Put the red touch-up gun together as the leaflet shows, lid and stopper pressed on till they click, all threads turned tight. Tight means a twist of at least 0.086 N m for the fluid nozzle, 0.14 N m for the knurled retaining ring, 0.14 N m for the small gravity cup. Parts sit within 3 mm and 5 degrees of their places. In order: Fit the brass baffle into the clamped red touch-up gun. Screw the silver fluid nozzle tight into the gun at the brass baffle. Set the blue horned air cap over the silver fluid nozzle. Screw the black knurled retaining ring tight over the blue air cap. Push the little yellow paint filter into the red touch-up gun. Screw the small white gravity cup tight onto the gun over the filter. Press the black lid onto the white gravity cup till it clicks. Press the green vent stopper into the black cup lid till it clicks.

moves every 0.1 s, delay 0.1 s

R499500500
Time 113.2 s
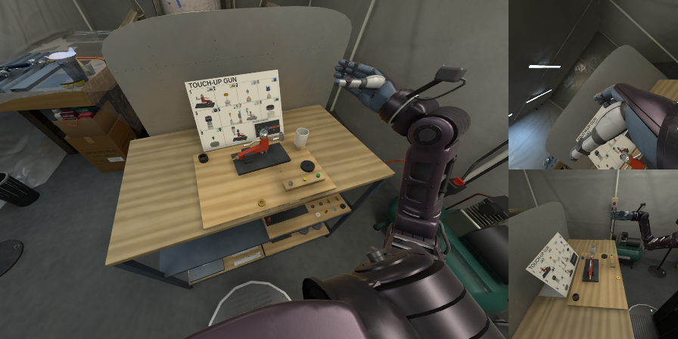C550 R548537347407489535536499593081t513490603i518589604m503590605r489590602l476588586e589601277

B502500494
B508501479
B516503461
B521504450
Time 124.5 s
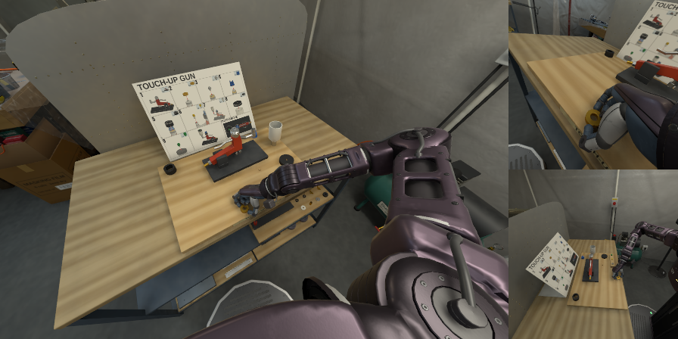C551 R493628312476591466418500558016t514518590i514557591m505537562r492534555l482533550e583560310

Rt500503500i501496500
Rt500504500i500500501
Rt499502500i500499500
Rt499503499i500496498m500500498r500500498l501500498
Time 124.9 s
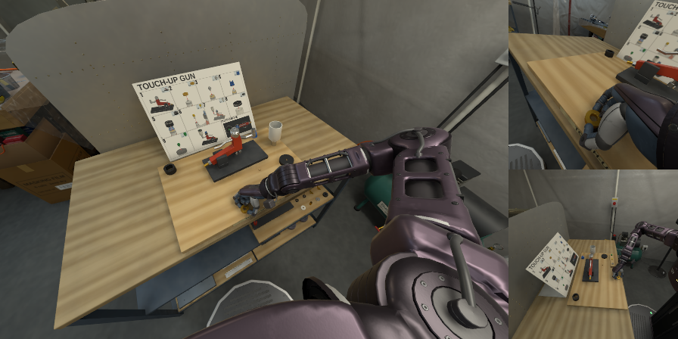C550 R493628312475591466418500558014t514520590i514556591m505537561r492534554l482533549e583560310

Rt500503499i501495498m500500497
R499501500t500505499i501494498r500500497
Rm500500497l501500498
Rr500500498
hold
Rm500500497r500500498l500500498
R499496502500501500500
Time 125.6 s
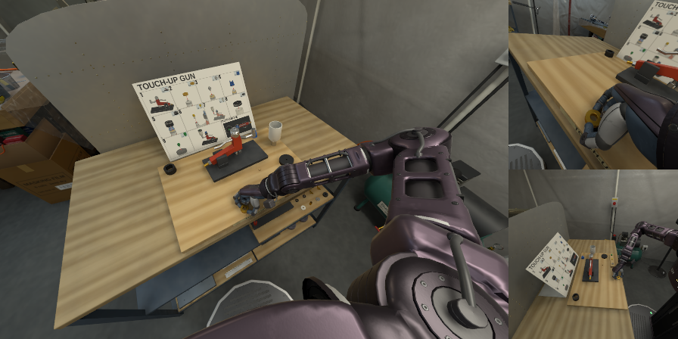C550 R493628312476591466418500558013t515521591i514556592m506537557r492534551l483533546e583560310

R498486506500503500500
R496475516500507500500t500503498m500500498r500500498l500500498
R495466528500513500500t500501499i501496499r500501498l500501499
R494463538500517500500m500500501r500501499
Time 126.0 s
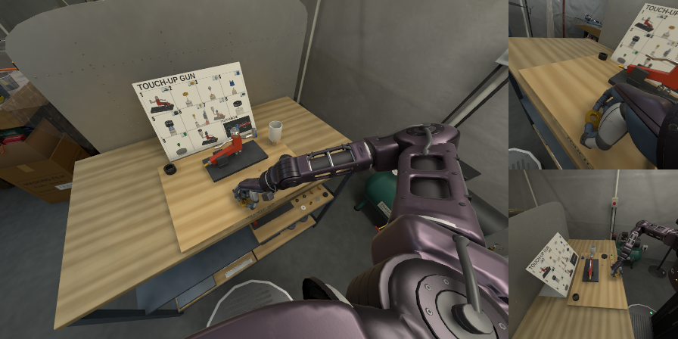C551 R492620318472591468424500566013t514521591i514556592m506537554r492534549l482533544e584556309

R493461541500519500500r500501501l500501501e497482504
R493461542500519500500m500500502e492482505
R493461541500520499500e490483506
R493461541500520500500e490483506
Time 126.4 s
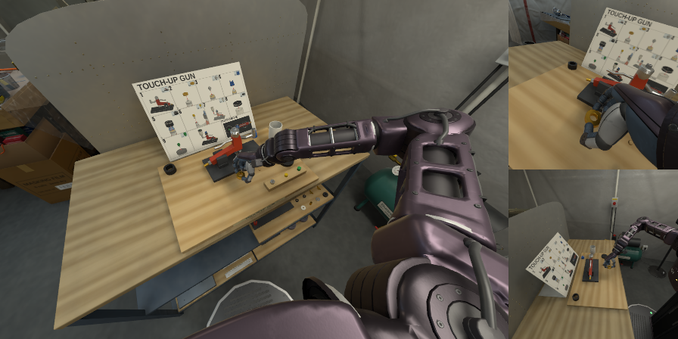C551 R489604336465591476444501583013t514521591i515556592m506537556r492535550l482534545e581549311

R493461541501519500500e487482507
R493463542501519500500
R492466543500520500500
R492472544500519500500
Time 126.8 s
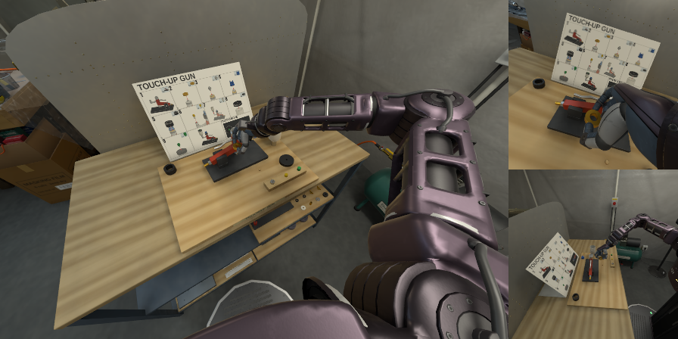C551 R486590353460590486469501595013t514521591i515556592m506537556r492535550l482534545e575542314

R492482543501517500500
R493493535501514499500t500502499i501495498
R496504521501508499500t500503499i501494498e486499506
R498508508501504500500m500500499r500501499l500500499
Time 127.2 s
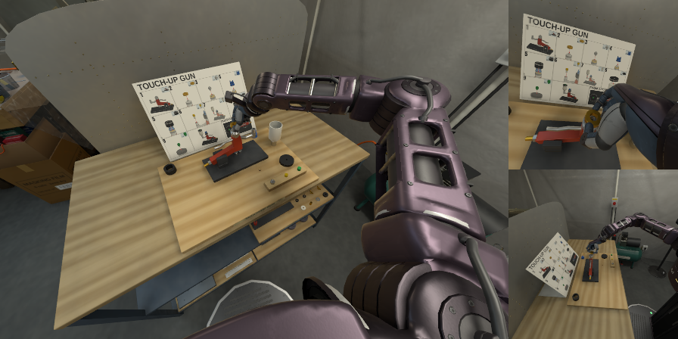C551 R484586368459591494487501599013t514521591i515556592m506537556r492535550l482534545e567541318

R499505501t500502499i500495498
Rt500501499i500496498
Rm500500501r500500501l500500501
hold
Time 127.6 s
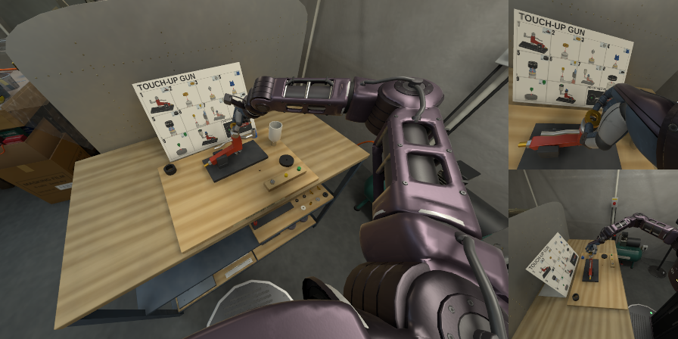C551 R484588368458591495489500599013t515520591i514556592m506537556r492535550l482534545e566541318

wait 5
R500501498
R500503498500500499500
R500504498
R499504499
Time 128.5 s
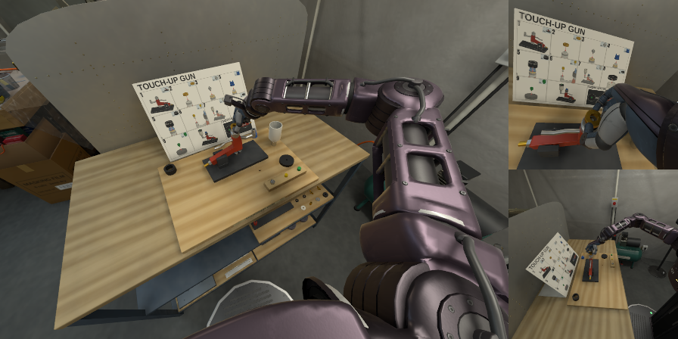C551 R484588368459591495489501599013t515520591i514556592m506537556r492535550l482534545e566542318

hold
hold
hold
R499503499
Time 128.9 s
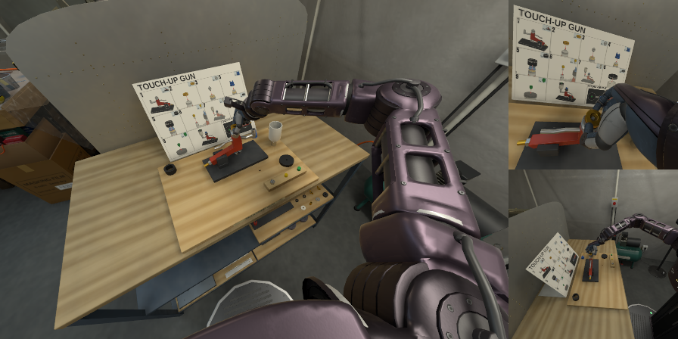C551 R484589368459591495489500599013t515520591i514556591m506537556r492535550l482534545e566542318

R499505499i500497499m500500501
R499505499t500501500i500499500m500500501
Rt500499500i500501500m500500499
Rt500496500i500503500m500500499
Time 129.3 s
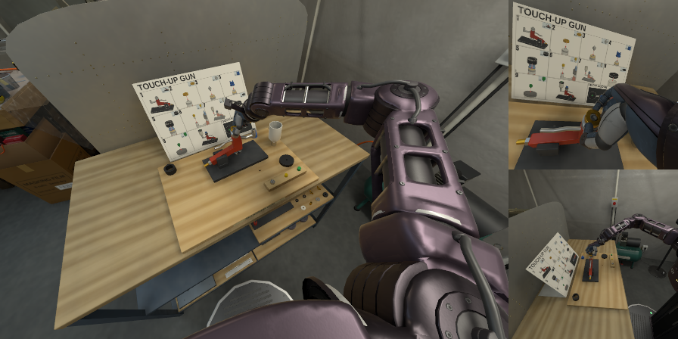C551 R484591368459591495488501599014t515520591i514556592m505537557r492535550l482534545e566543318

Rt499495500i499504499
hold
Rt499499500i499503500m500500503r500500502l500500501
Rm500500504l501499502
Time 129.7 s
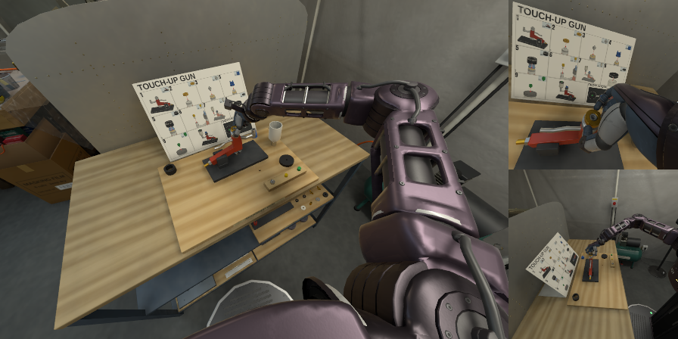C551 R484591368459591495489501599021t514515591i514561591m506537556r492535550l482534546e566543319

Rm500500505l500499503
Rt500501500r500500502
Rm500500502l500499502
Rl500500501
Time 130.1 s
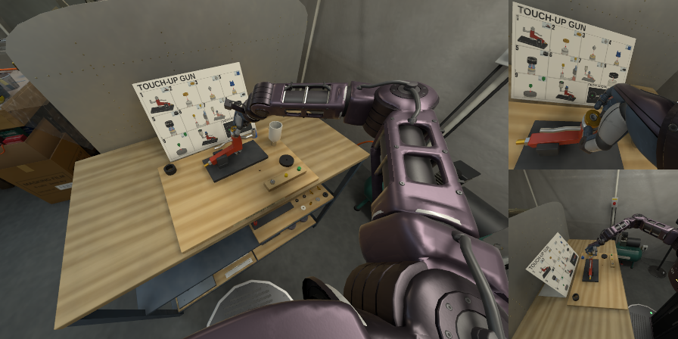C551 R484591368459591495489501599020t514516591i514562591m505537562r492535554l482533549e566543319

Rm500500501r500499501l501500501
hold
R500494497500499500500
R503485494501496499500r500499501
R509480489502492497500t500504499i501496499
R515483483504487495500t501516495i502486494m500500498r500500499l500500499
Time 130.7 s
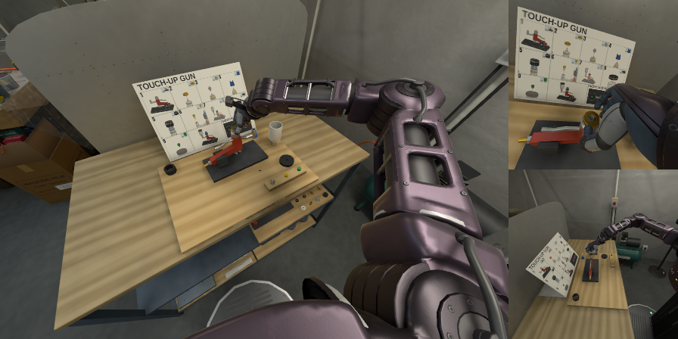C551 R486586366461592494483500599019t514517591i514561591m505537562r492534555l483533550e569541317

R519491480505484493500t500506498i501495498m499500500r499500500l499500500
R520502479505482493500t502516494i503486494m500500498r500500499l500500499
R520511478504482493500t500497501i500500502m500500501r500500501l500500501
R520516478504482493500t500493503i499506504e522504487
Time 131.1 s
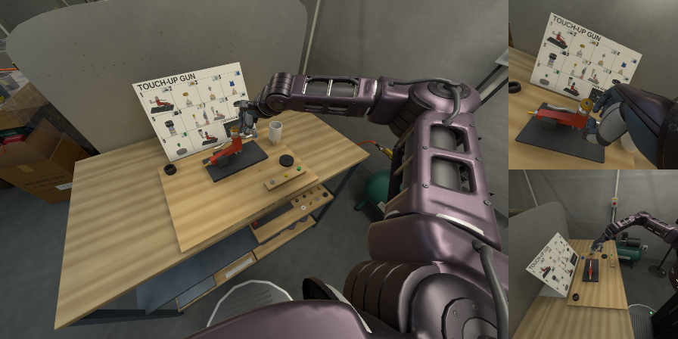C551 R494586359471595492461496592000t515531587i517548587m505537561r492534554l482533549e578541313

R520519478504482493500e521506487
R520520479505482493500i498506502e520508487
R520522479505482493500i499502500e519509487
R520523479504483493500e516508488
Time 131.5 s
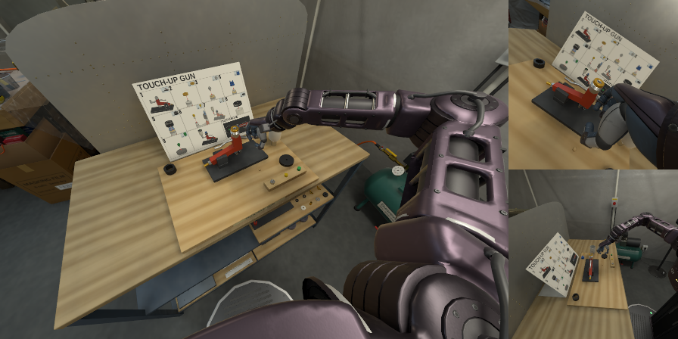C551 R503595350482598493438495579013t514521590i514558592m505537562r492534555l482533550e586543307

R520523478504482493500e516508487
R520524478505482493500e515508487
R520524478505482493500
R519523478505482493500
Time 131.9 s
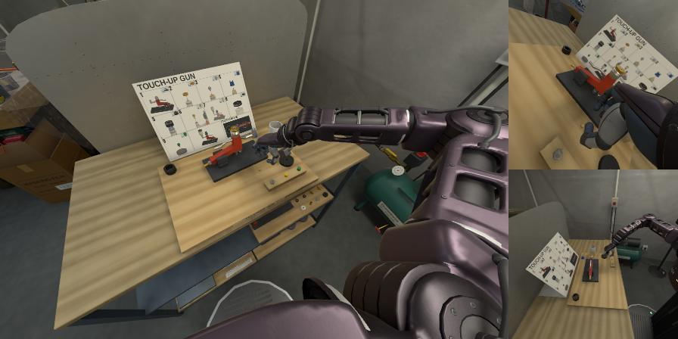C551 R512606341494600497419497558014t514521591i514558591m505537562r492534555l482533550e592547302

R517524481504484494500
R512523487503489495500
R506518492501494497500
hold
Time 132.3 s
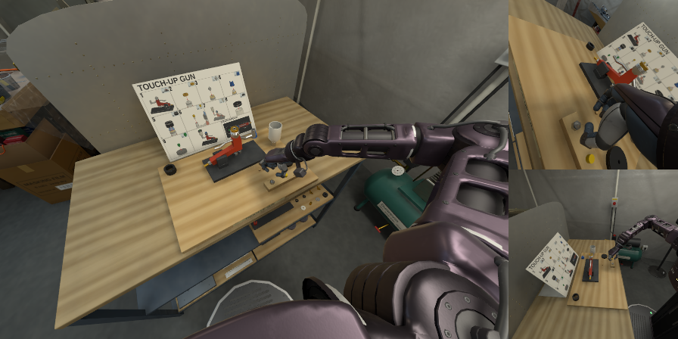C551 R517613337500600500412500547014t514521591i514558591m505537562r492534555l482533550e595550299

hold
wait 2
R499500499
R499504499
R500512499500501500500
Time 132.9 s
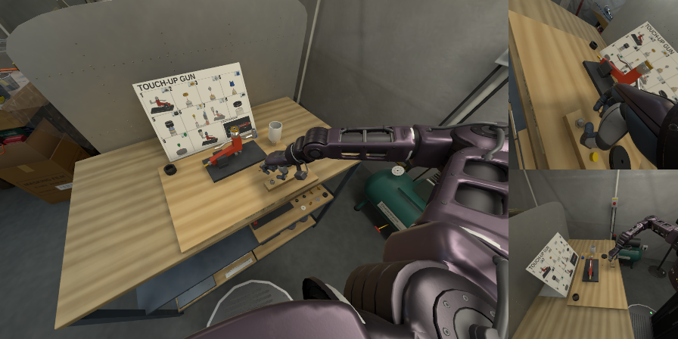C551 R517615336500600500411500546014t514521591i514558591m505537562r492534555l482533550e595550299

R500517499
R499518499500501500500
R499516499
R499514499
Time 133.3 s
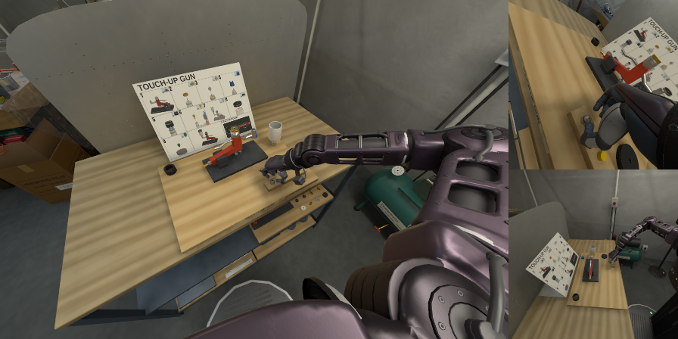C551 R517621336500600500412500547014t514521591i514558591m505537562r492534555l482533550e594553300

R500510499
R499505499
hold
hold
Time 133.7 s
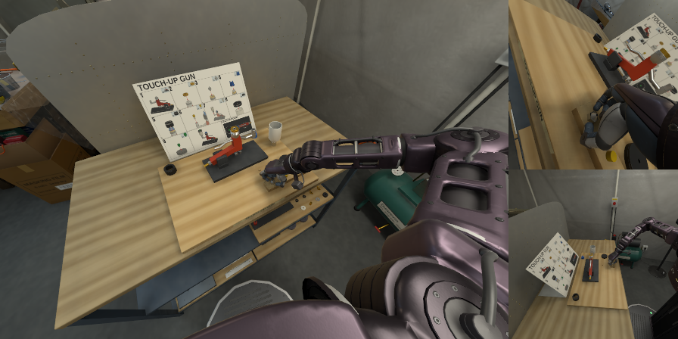C551 R517624336500600500412500548014t514521591i514558591m505537562r492534555l482533550e594554301

Rt500505500i500495500
hold
hold
Ri500495500
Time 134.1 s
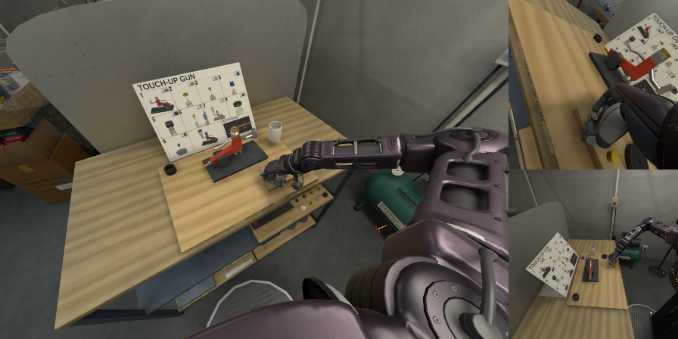C551 R517624336500600500412500548007t514525591i515554591m505537562r492534555l482533550e594554301

Rt500501500i500495500
Rt500497500i501495500
Rt500499499i500499499
Rt501503498i501498498m500500498r500500498l500500498
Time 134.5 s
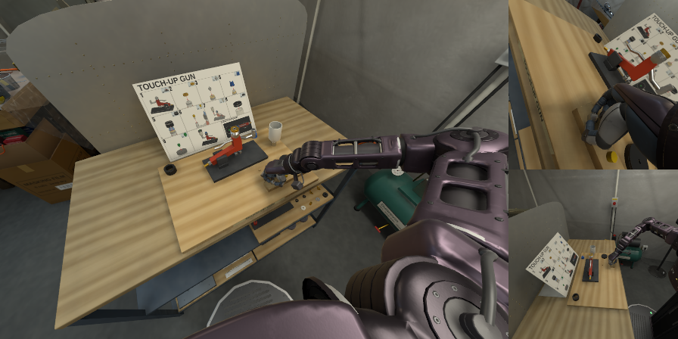C551 R517624336500600500412500548007t514524591i515550592m505537562r492534555l482533550e594554301

R500500499i501497497m500500497l501500498
Rt501505498i501495498r500500497
Rt500504499m500500497l501500498
Rr500500498
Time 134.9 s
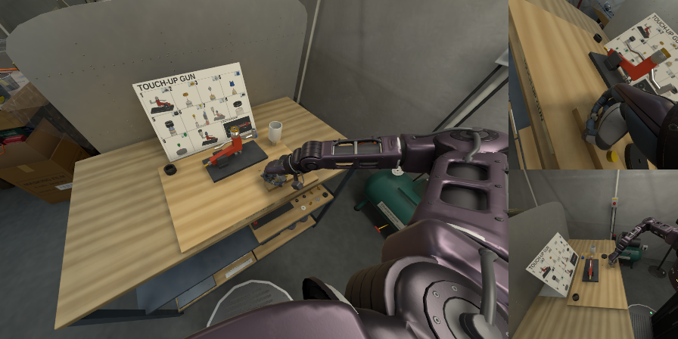C551 R517624336500600500412500548005t515526590i515550591m505537558r492534552l483533547e594554301

Rm500500497r500500498l500500498
Rr500500498l500500498
Rm500500497r500500498
hold
R499497499m500500498r500501498l500501498
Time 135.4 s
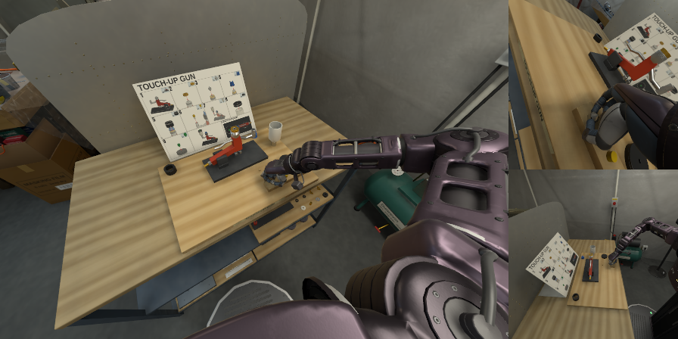C551 R517624336500600500412500548005t515526590i515550591m505537555r492534550l482533545e594554301

R499493499
R500490499
R499487500m500501499r499501499l500501499
R495480504500498500500
